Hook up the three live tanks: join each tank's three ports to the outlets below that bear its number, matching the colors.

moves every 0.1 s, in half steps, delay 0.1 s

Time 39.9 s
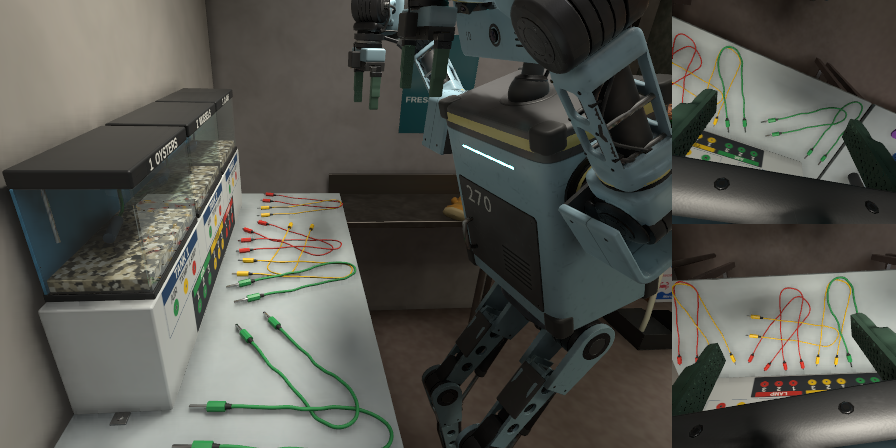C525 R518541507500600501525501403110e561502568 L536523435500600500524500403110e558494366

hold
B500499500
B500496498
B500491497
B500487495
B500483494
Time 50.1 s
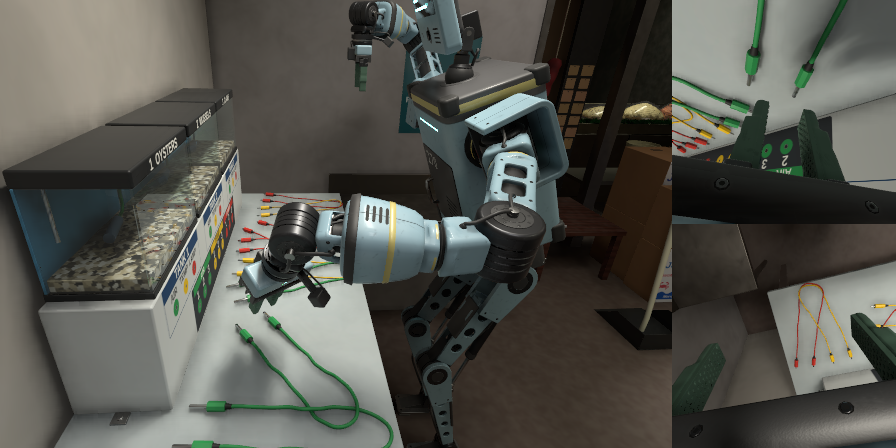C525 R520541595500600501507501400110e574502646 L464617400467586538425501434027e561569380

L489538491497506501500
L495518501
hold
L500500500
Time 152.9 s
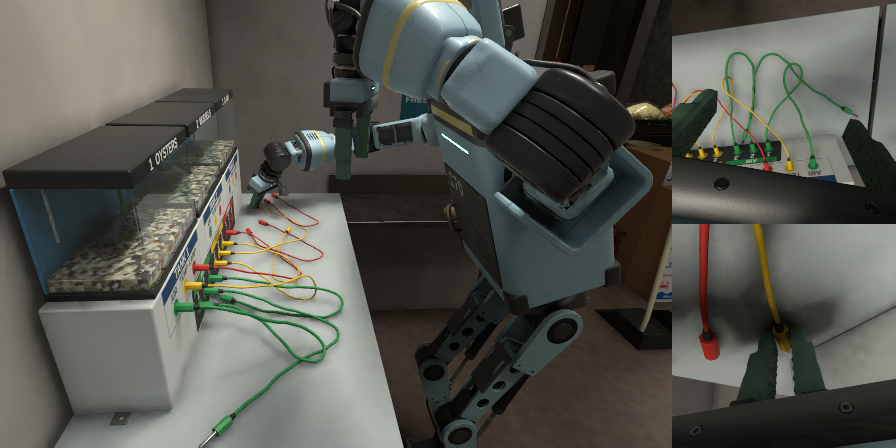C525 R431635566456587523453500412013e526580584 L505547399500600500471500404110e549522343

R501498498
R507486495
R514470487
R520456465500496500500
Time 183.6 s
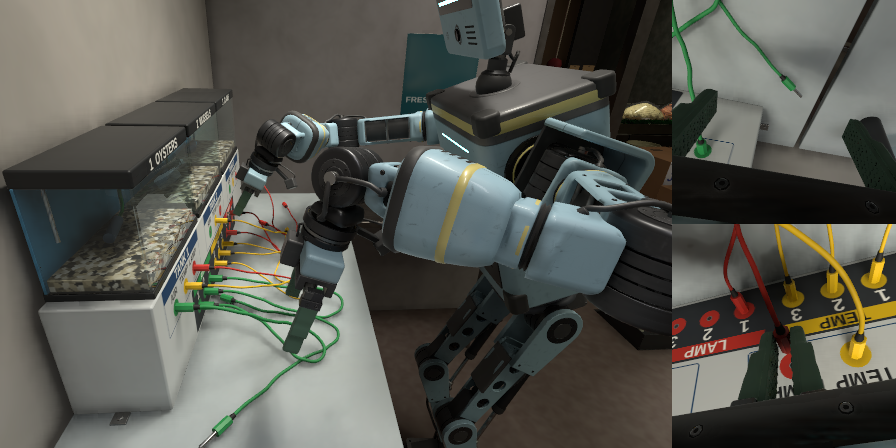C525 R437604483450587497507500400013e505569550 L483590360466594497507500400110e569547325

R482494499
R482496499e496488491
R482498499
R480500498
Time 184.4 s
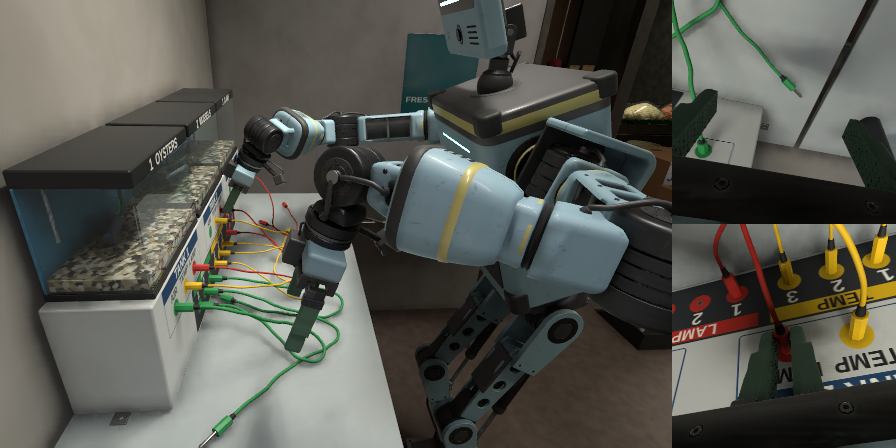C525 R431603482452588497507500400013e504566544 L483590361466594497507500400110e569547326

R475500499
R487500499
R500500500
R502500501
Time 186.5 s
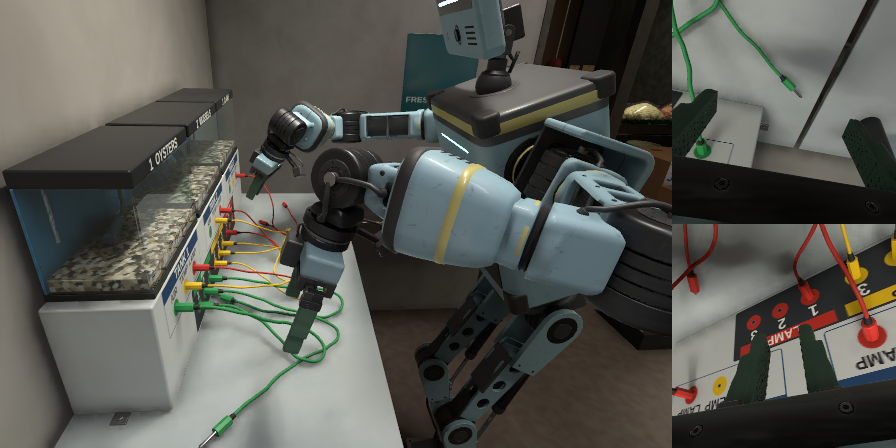C525 R445601502452587513475500403027e508566561 L482590360466594497507500400110e569548325

R536526581500538500500
R536532578501538498500
R530536575503536499500
R513556561502528501500
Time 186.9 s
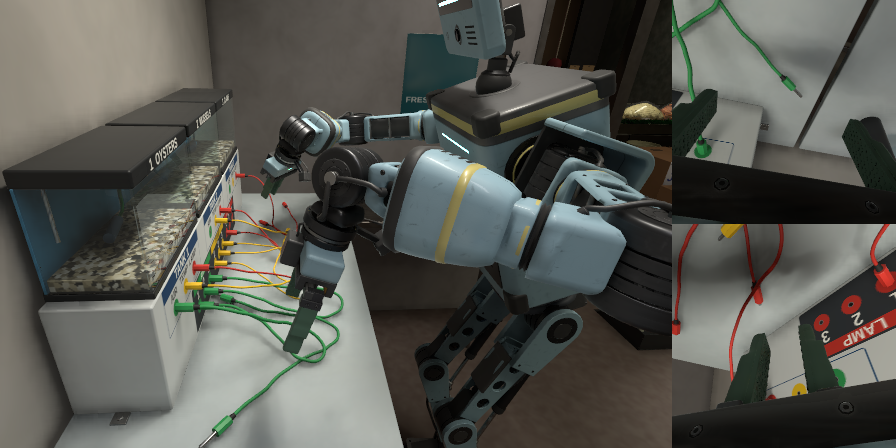C525 R453607520457587526448500415027e514570571 L483590360466594497507500400110e569547325

R497574542500518500500e515526513
R487568523501508498500e508520502
R485546510e502514497
R493524500
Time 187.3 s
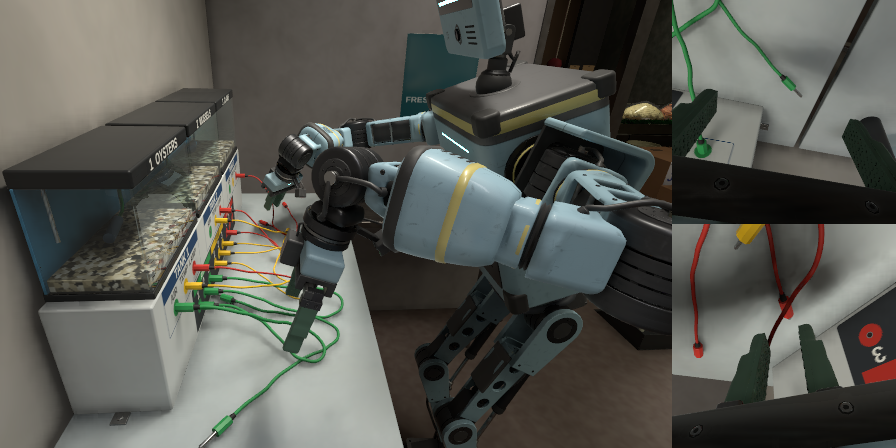C525 R452620528461587531438500421027e517575575 L482590360466594497507500400110e569547325

hold
hold
R500500500
R500500500500500500474
hold
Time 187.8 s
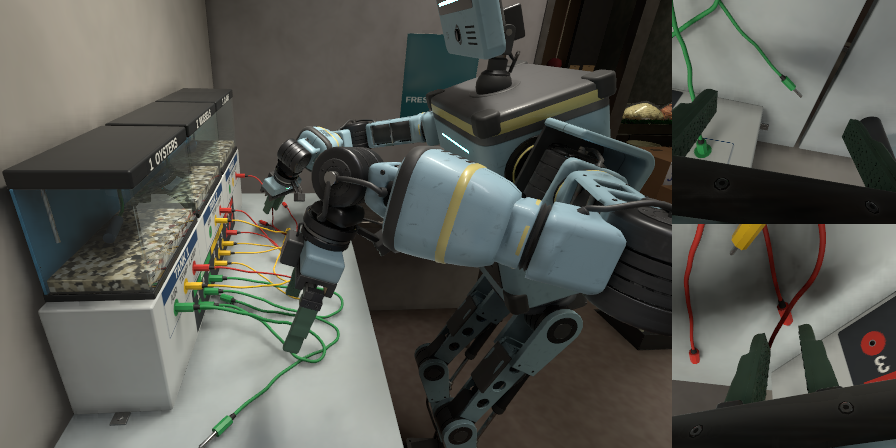C525 R451622528461587531439500421027e517576574 L483590360466594497507500400110e569547325

hold
hold
hold
hold
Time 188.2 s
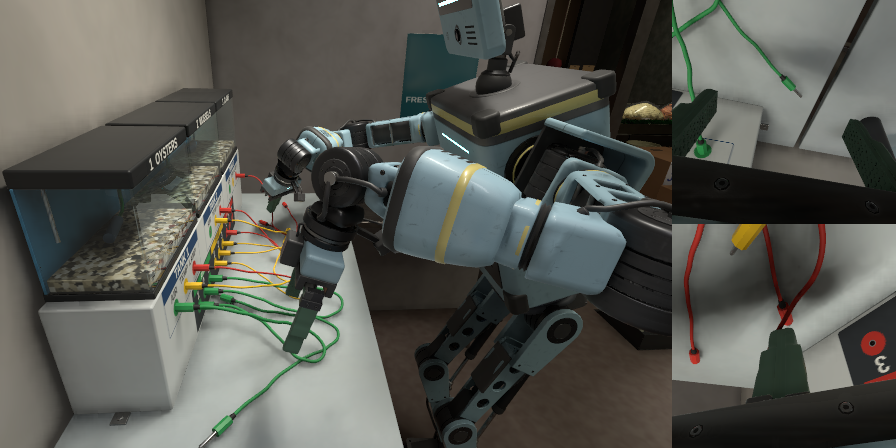C525 R451622528461587531439500421000e517576574 L483590360466594497507500400110e569547325

R498502499
R487508495
R475518490500498500500
R472530493
R474538501499498502510
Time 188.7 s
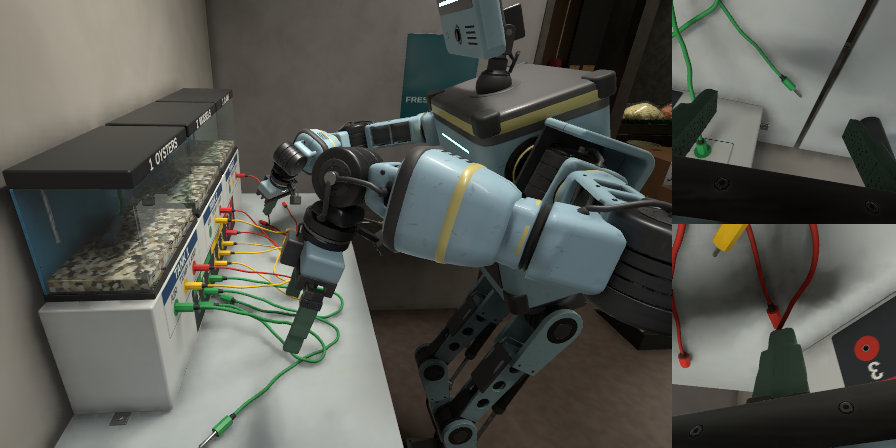C525 R447626526461587531439500421000e516578571 L483590360466594497507500400110e569547325

R484536512499498502508
R495524520500500500511
R506512522
R512504519500500500511
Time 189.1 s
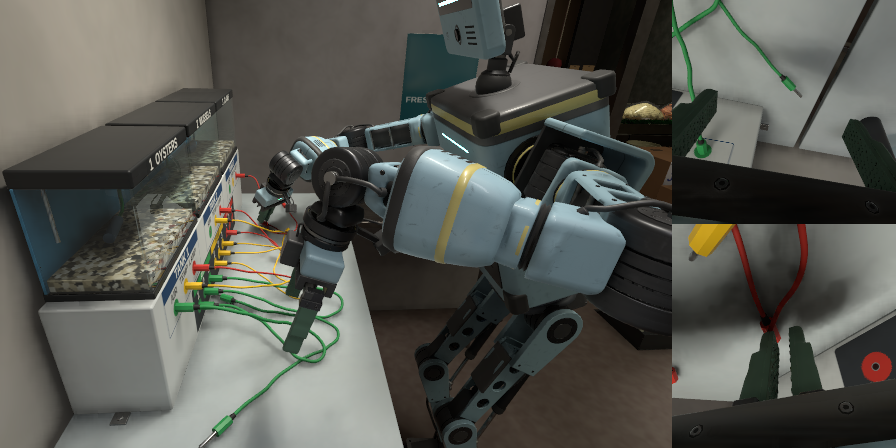C525 R445631529460587530439500420011e517580571 L483590360466594497507500400110e569547325

R508500509
R502500504
R496506502
R494512506
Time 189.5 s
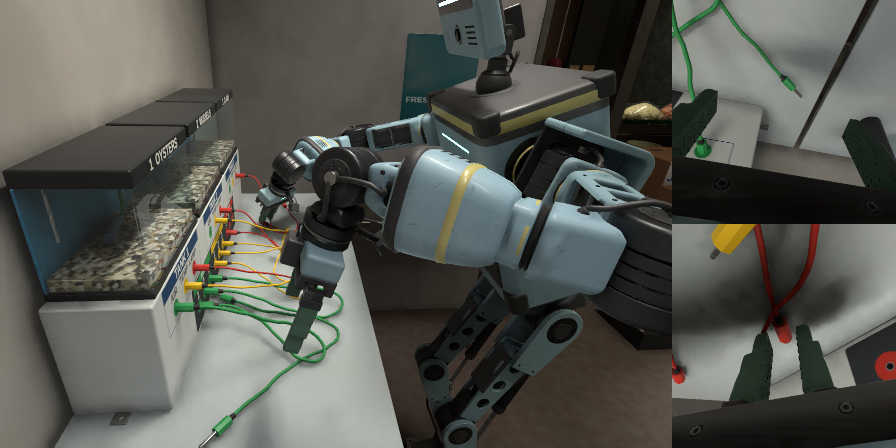C525 R446632531460587530440500420022e518580573 L483590360466594497507500400110e569547325

R494516506
R495514504500500500497
R496512502
R496508502
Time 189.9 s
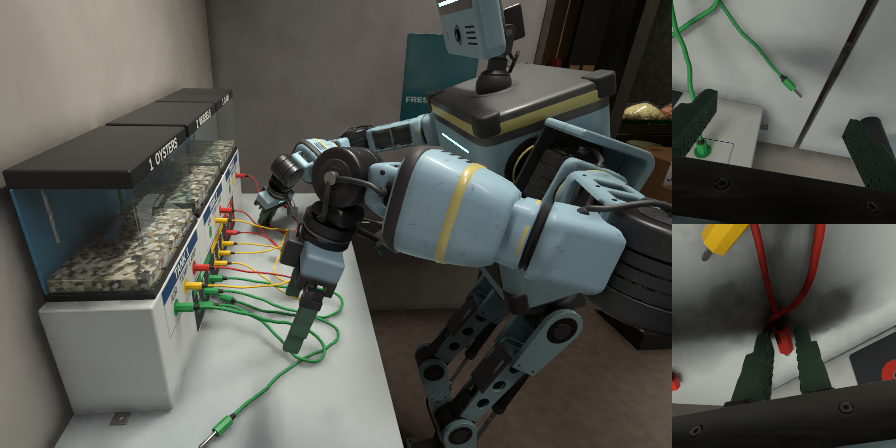C525 R445634532460587530440500420019e519581573 L483590360466594497507500400110e569547325

hold
hold
R500504500500500500481
hold
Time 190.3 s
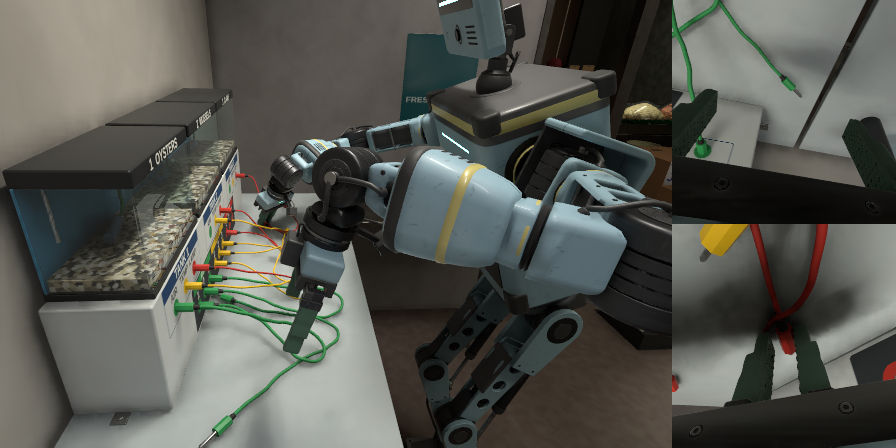C525 R445635532460586530440500420014e519581573 L483590360466594497507500400110e569547325

R500504500
hold
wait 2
R513500489
R529494478e500496504
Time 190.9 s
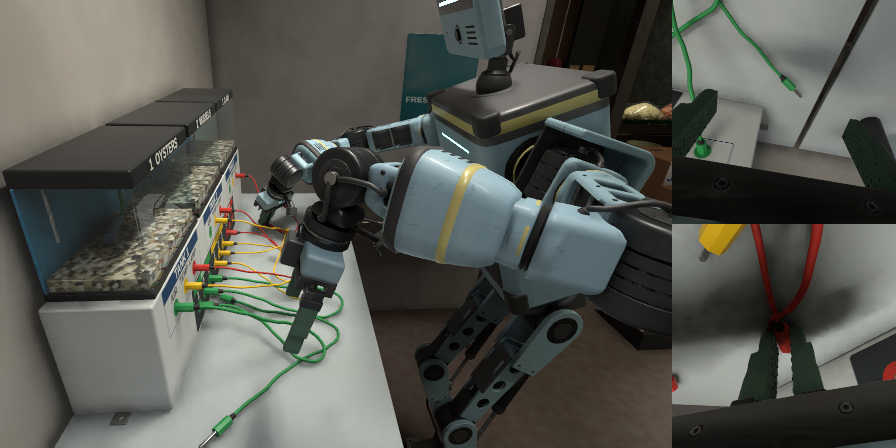C525 R445635532460586531440500420013e519581573 L483590360466594497507500400110e569547325

R542474467e499490506
R548454461e498486503
R536436458498492499500e495478501
R515432462497482498500
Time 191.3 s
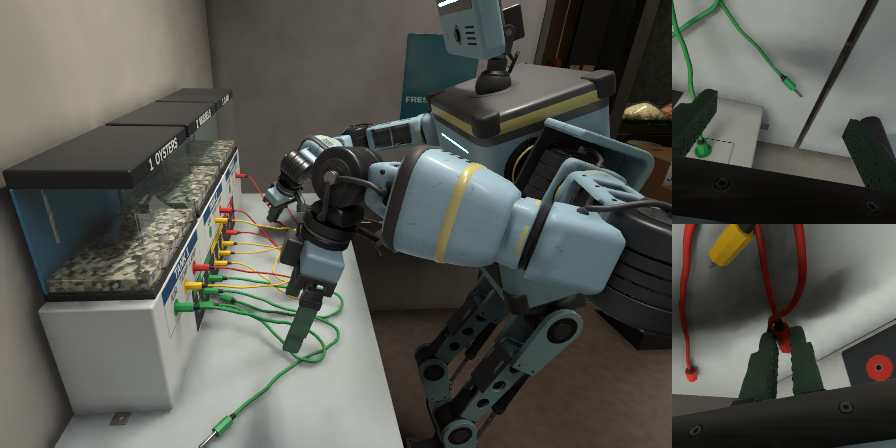C525 R453627526459586530440500420013e518580574 L483590360466594497507500400110e569547325

R493454468499474497500
R476480470498466499500
R468496472498464499500
R466498476500464500500
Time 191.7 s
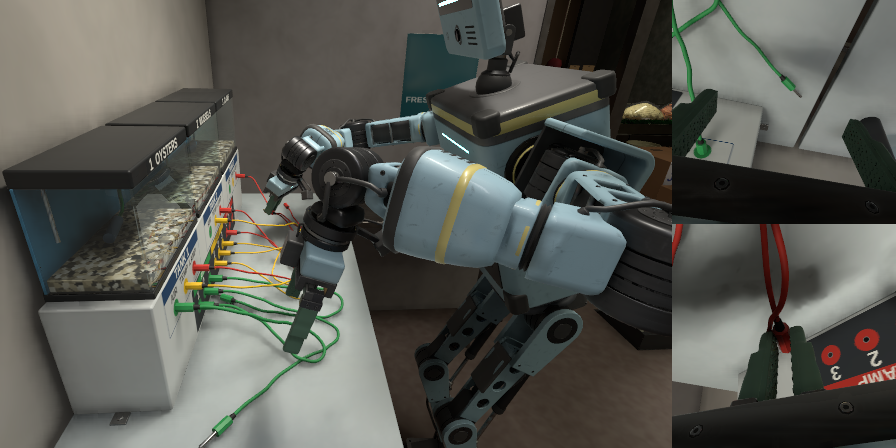C525 R451620519454587520459500409013e517576573 L483590360466594497507500400110e569547325

R467498474499462502500
R469500473497462501500
R468500475498464499500e495490497
R468504475500466500500
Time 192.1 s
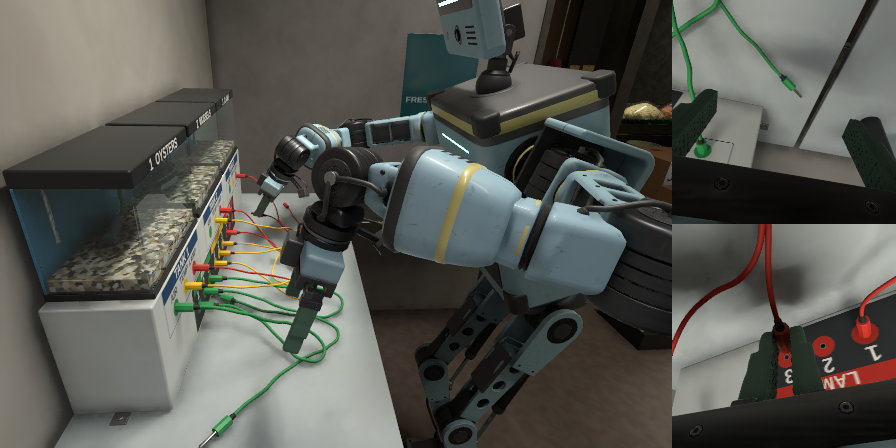C525 R444619513451587507486500401013e516575573 L483590360466594497507500400110e569547325

R468516479500472500500
R471530483500478500500
R475536490500486500500
R483534497
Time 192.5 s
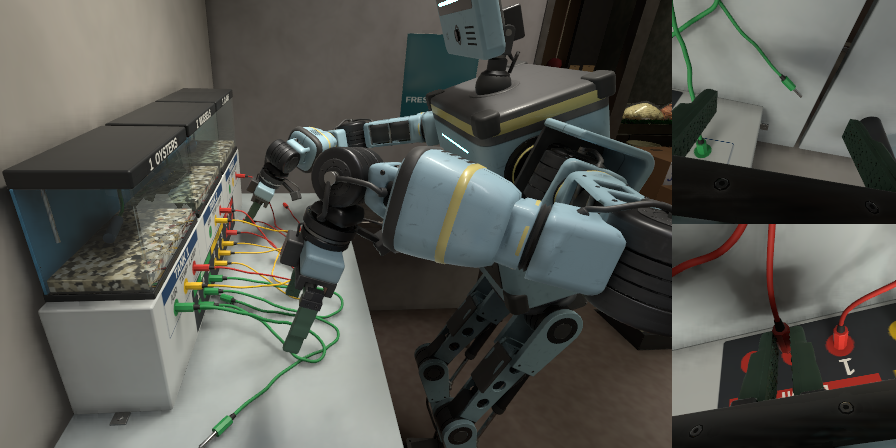C525 R437624509450587497506500400013e514575570 L483590360466594497507500400110e569548325

R491522499
hold
hold
hold
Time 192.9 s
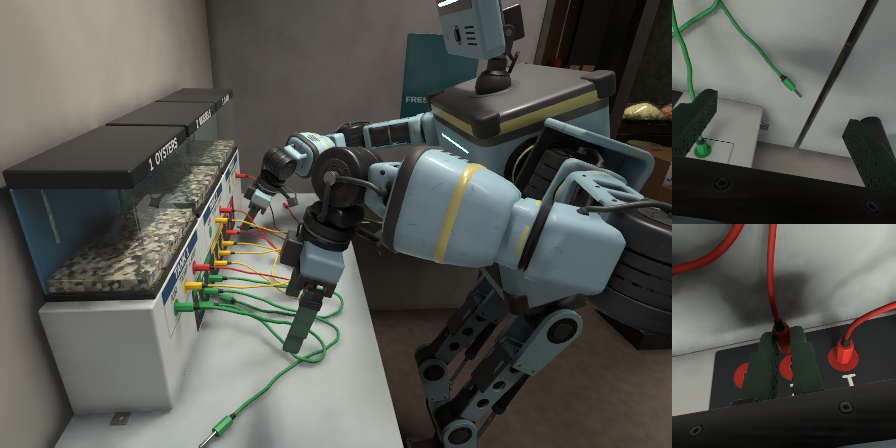C525 R435627508450587497507500400013e514577568 L483590360466594497507500400110e569548325

R493494500499500497500
R485488498500500493500
R481488496501500491500
R481494496501500494500
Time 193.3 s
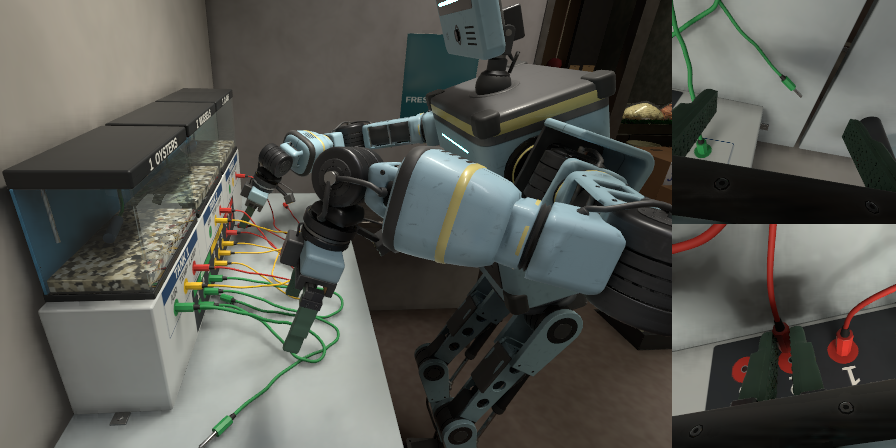C525 R433626508453588496507500400013e513576567 L483590360466594497507500400110e569548325

R480498498
R482498499
R482500499
R478498499
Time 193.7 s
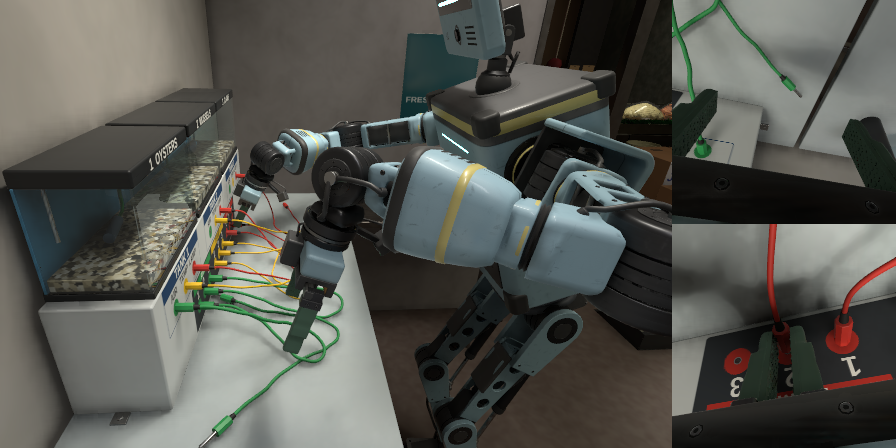C525 R430625508455589497507500400013e511575563 L483590360466594497507500400110e569548325

R473500498
R469500498
R473500498
R476500498
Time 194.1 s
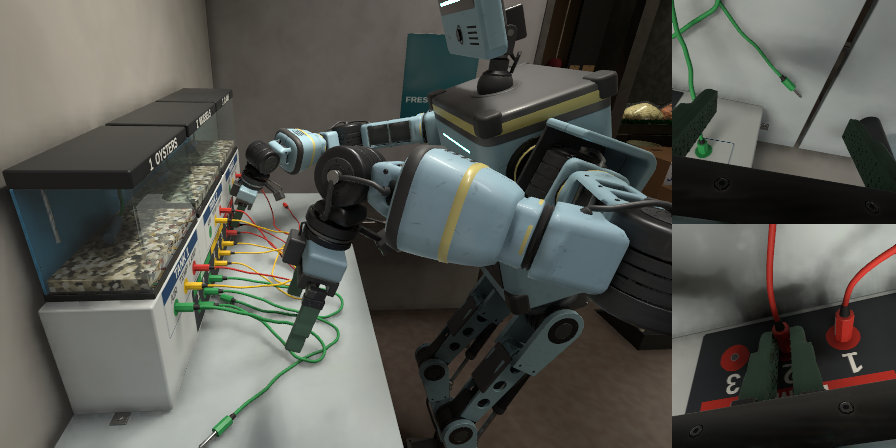C525 R428625508458591498507501400013e510575560 L483590361466594497507500400110e569548326

R489500498
R500500500e506496517
R503498499
hold
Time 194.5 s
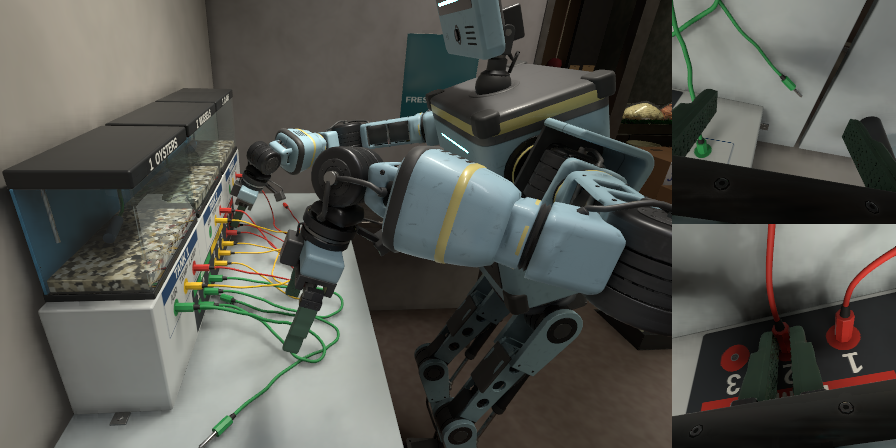C525 R428625508456590497507500400013e510574561 L482590360466594497507500400110e569547325

hold
hold
R501498498500500500514
hold
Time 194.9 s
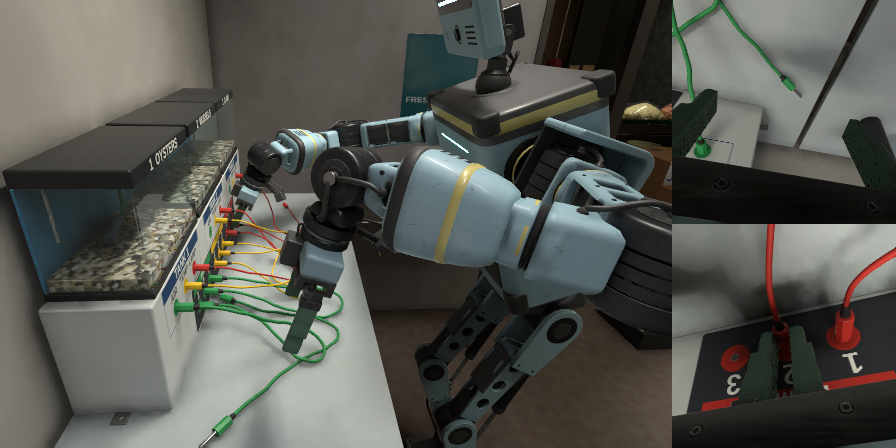C525 R428626508455589497507500400013e510574561 L482590360466594497507500400110e569547325

R501498498
hold
R499500502
R506486501
R513466501
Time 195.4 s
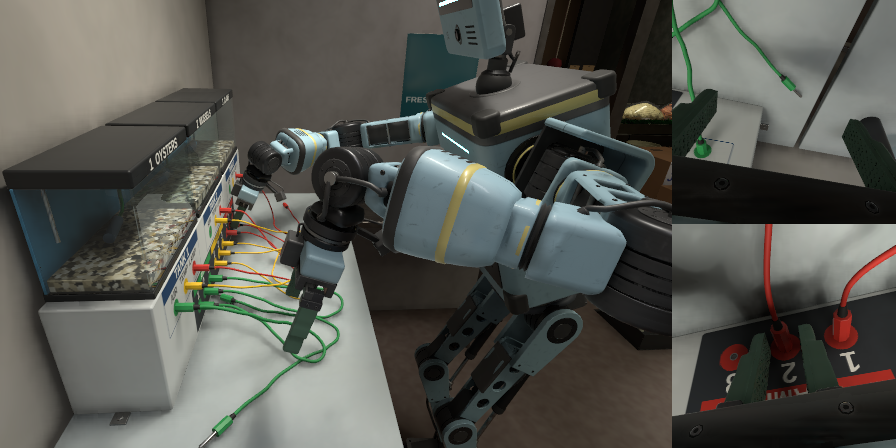C525 R428625508455589497507500400027e510574562 L482590360466594497507500400110e569547325

R521442500
R529424503
R537412512500508500500
R542418524500516500500e510462536
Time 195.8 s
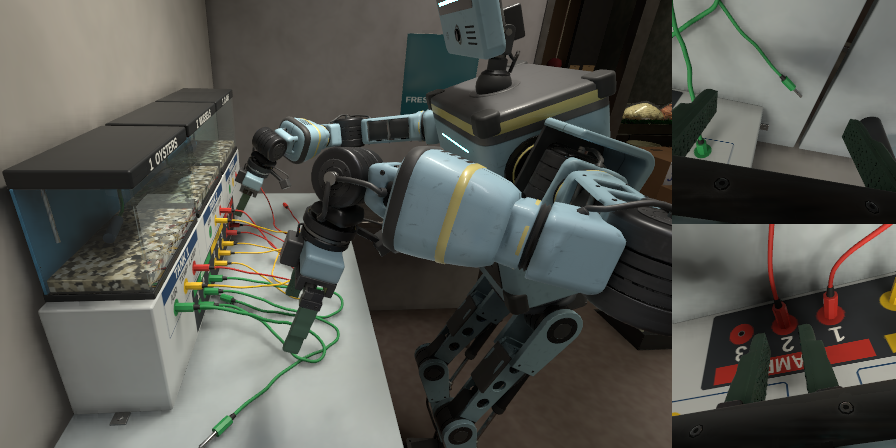C525 R434611508455589497506500400027e512568567 L482590360466594497507500400110e569547325

R541444537499524502500e514472536
R537472549500532500500e517486535
R532486553500536500500
R532494553502536501500
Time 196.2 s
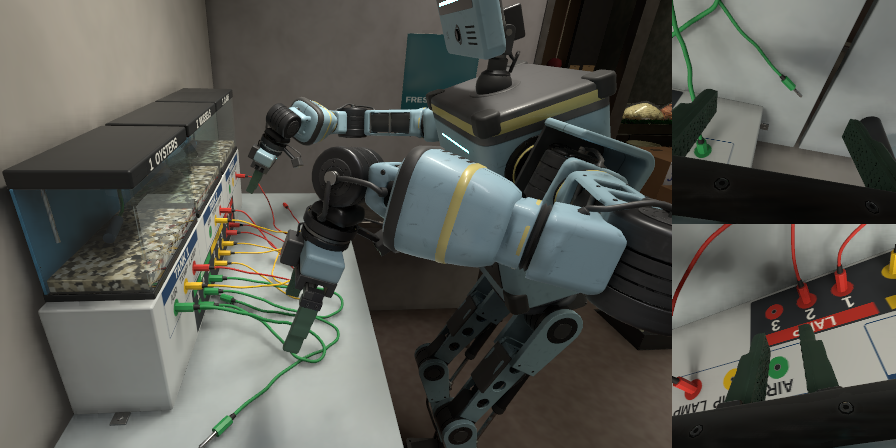C525 R442600516454589505489500401027e514564573 L483590360466594497507500400110e569547325

R532490553501536503500
R534492554502536501500
R534492554502536501500
R533492551502538501500
